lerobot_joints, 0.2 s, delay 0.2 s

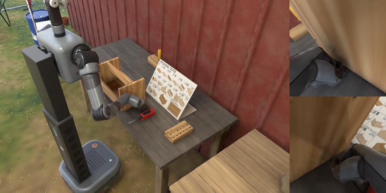R joints -19 36 -26 102 34 -30 7, 387 -230 801, -6 23 -97, 96 27 1, 0, tips 37 63 102, 25 43 65, 6 40 64, -13 37 60. L joints 23 53 -64 81 92 -19 -26, 474 237 777, -14 -19 -97, -81 58 0, 0, tips 37 -63 102, 25 -42 65, 6 -41 65, -13 -38 59. Torso joints 836. Base. Camera -481 -1200 2048, 53 54 -66, 70 -71 -1
{"right_j1.pos": -19.3, "right_j2.pos": 35.9, "right_j3.pos": -26.5, "right_j4.pos": 102.3, "right_j5.pos": 33.6, "right_j6.pos": -30.0, "right_j7.pos": 6.8, "right_grip.pos": 0, "right_thumb_x.pos": 37.4, "right_thumb_y.pos": 63.4, "right_thumb_z.pos": 102.2, "right_index_x.pos": 24.8, "right_index_y.pos": 42.7, "right_index_z.pos": 64.8, "right_middle_x.pos": 5.6, "right_middle_y.pos": 40.2, "right_middle_z.pos": 64.4, "right_ring_x.pos": -13.0, "right_ring_y.pos": 37.4, "right_ring_z.pos": 59.6, "left_j1.pos": 22.6, "left_j2.pos": 52.9, "left_j3.pos": -64.0, "left_j4.pos": 80.6, "left_j5.pos": 91.5, "left_j6.pos": -18.7, "left_j7.pos": -25.9, "left_grip.pos": 0, "left_thumb_x.pos": 37.3, "left_thumb_y.pos": -62.9, "left_thumb_z.pos": 102.4, "left_index_x.pos": 24.7, "left_index_y.pos": -42.4, "left_index_z.pos": 64.7, "left_middle_x.pos": 5.6, "left_middle_y.pos": -40.6, "left_middle_z.pos": 64.6, "left_ring_x.pos": -13.0, "left_ring_y.pos": -37.8, "left_ring_z.pos": 59.3, "t1.pos": 836.2, "forward.pos": 0.0, "left.pos": 0.0, "turn_left.pos": 0.0}

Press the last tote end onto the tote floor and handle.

{"right_j1.pos": -18.1, "right_j2.pos": 34.9, "right_j3.pos": -27.5, "right_j4.pos": 98.7, "right_j5.pos": 34.0, "right_j6.pos": -27.9, "right_j7.pos": 5.7, "right_grip.pos": 0, "right_thumb_x.pos": 37.4, "right_thumb_y.pos": 65.0, "right_thumb_z.pos": 101.9, "right_index_x.pos": 24.6, "right_index_y.pos": 41.9, "right_index_z.pos": 65.1, "right_middle_x.pos": 5.6, "right_middle_y.pos": 39.9, "right_middle_z.pos": 64.8, "right_ring_x.pos": -12.8, "right_ring_y.pos": 37.4, "right_ring_z.pos": 59.5, "left_j1.pos": 22.7, "left_j2.pos": 52.8, "left_j3.pos": -64.0, "left_j4.pos": 80.6, "left_j5.pos": 91.6, "left_j6.pos": -18.8, "left_j7.pos": -25.9, "left_grip.pos": 1, "left_thumb_x.pos": 37.5, "left_thumb_y.pos": -64.4, "left_thumb_z.pos": 101.2, "left_index_x.pos": 24.8, "left_index_y.pos": -42.0, "left_index_z.pos": 64.4, "left_middle_x.pos": 5.6, "left_middle_y.pos": -40.8, "left_middle_z.pos": 64.2, "left_ring_x.pos": -12.8, "left_ring_y.pos": -37.9, "left_ring_z.pos": 59.3, "t1.pos": 836.2, "forward.pos": 0.0, "left.pos": 0.0, "turn_left.pos": 0.0}
